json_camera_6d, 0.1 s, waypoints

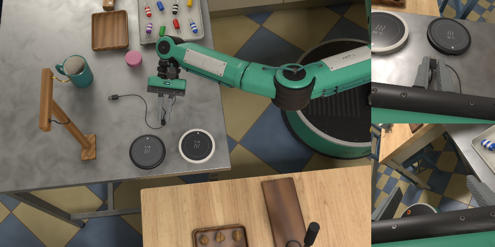R 152 -477 1314, 15 98 12, -91 9 41, 110. L -67 -19 1221, -12 98 18, -99 -12 4, 13. Camera 2011, -6 -38 -92
{"right": {"position": [0.152, -0.477, 1.314], "rotation": [-0.395, 0.175, -0.902, -0.906, 0.086, 0.414], "gripper": 0.110}, "left": {"position": [-0.067, -0.019, 1.221], "rotation": [-0.057, 0.179, -0.982, -0.992, -0.124, 0.035], "gripper": 0.013}}

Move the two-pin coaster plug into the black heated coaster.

{"right": {"position": [0.151, -0.477, 1.313], "rotation": [-0.394, 0.174, -0.902, -0.907, 0.086, 0.413], "gripper": 0.110}, "left": {"position": [-0.107, -0.008, 1.228], "rotation": [-0.025, 0.176, -0.984, -0.996, -0.086, 0.010], "gripper": 0.007}}
